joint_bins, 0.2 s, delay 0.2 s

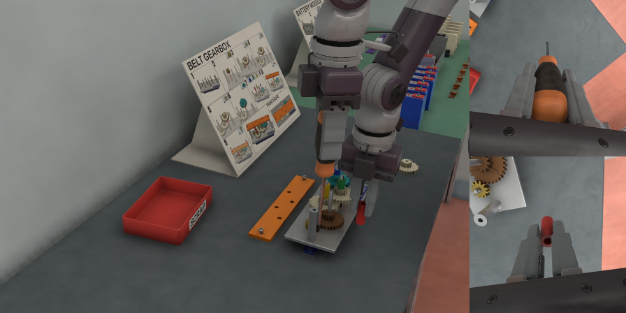R joints -59 43 23 81 -1 34 -30, 292 194 995, 1 -1 -100, -100 0 -1, 15. L joints 32 -2 24 110 0 47 0, 322 356 1181, 0 0 -100, -53 85 0, 30. Torso joints 850. Base. Camera 127 1055 1541, 38 -79 -47, -90 -45 2

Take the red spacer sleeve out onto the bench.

128 150 130 114 128 118 129 4 128 128 128 128 128 128 128 56 128 128 128 128
